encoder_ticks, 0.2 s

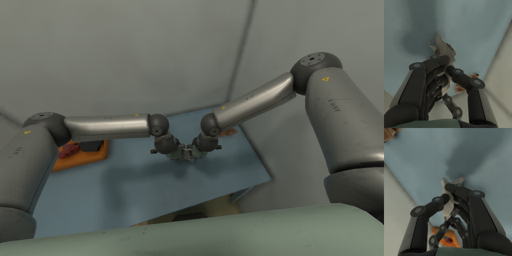R joints 95 21 -126 117 -49 -32 0, 473 -60 945, 36 13 -92, -93 4 -36, 0, tips 0 -6 142, 23 3 144, 0 12 148, -23 6 145. L joints 73 25 -98 112 -72 -41 -7, 479 33 948, 37 -11 -92, 93 4 37, 0, tips 0 5 143, 23 -6 145, 0 -13 147, -23 -6 145. Torso joints 871. Base. Head -6 53. Camera 132 -10 1589, 60 -6 -80, -10 -100 0
3127,2281,612,3381,1493,1681,2048,0,0,-6,142,23,3,144,0,12,148,-23,6,145,2879,2327,935,3322,1229,1580,1968,0,0,5,143,23,-6,145,0,-13,147,-23,-6,145,871,0,0,2048,1984,2647

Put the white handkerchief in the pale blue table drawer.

3128,2276,614,3386,1485,1676,2059,0,0,0,140,23,4,144,0,3,144,-23,4,144,2876,2339,934,3337,1238,1570,1966,0,0,-1,140,23,-6,144,0,-4,144,-23,-3,144,871,-14,13,2054,1984,2647
